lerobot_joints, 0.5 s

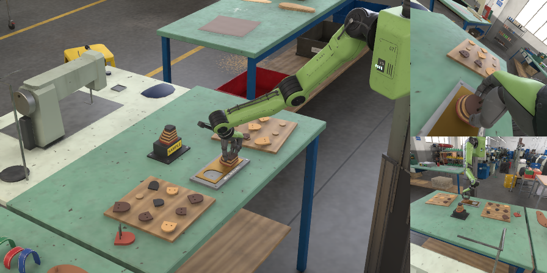R joints 23 28 46 -100 135, 376 -489 51, 1 0 -100, -89 -46 -1, 42, tips 15 17 124, 24 74 125, 6 75 125, -10 43 56. Torso joints 923. Base. Camera 1436 1238 1283, -42 -76 -49, -87 49 -1
{"j1.pos": 23.2, "j2.pos": 27.6, "j3.pos": 46.3, "j4.pos": -99.7, "j5.pos": 134.9, "grip.pos": 44, "thumb_x.pos": 14.8, "thumb_y.pos": 17.1, "thumb_z.pos": 124.2, "index_x.pos": 23.9, "index_y.pos": 74.2, "index_z.pos": 125.4, "middle_x.pos": 6.0, "middle_y.pos": 74.5, "middle_z.pos": 125.2, "ring_x.pos": -9.9, "ring_y.pos": 42.7, "ring_z.pos": 55.8, "t1.pos": 922.6, "forward.pos": 0.0, "left.pos": 0.0, "turn_left.pos": 0.0}

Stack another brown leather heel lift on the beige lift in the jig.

{"j1.pos": 23.1, "j2.pos": 27.6, "j3.pos": 46.5, "j4.pos": -99.8, "j5.pos": 134.9, "grip.pos": 48, "thumb_x.pos": 14.7, "thumb_y.pos": 14.3, "thumb_z.pos": 124.4, "index_x.pos": 24.1, "index_y.pos": 76.5, "index_z.pos": 125.5, "middle_x.pos": 5.6, "middle_y.pos": 76.7, "middle_z.pos": 125.4, "ring_x.pos": -9.9, "ring_y.pos": 42.7, "ring_z.pos": 55.7, "t1.pos": 922.6, "forward.pos": 0.0, "left.pos": 0.0, "turn_left.pos": 0.0}
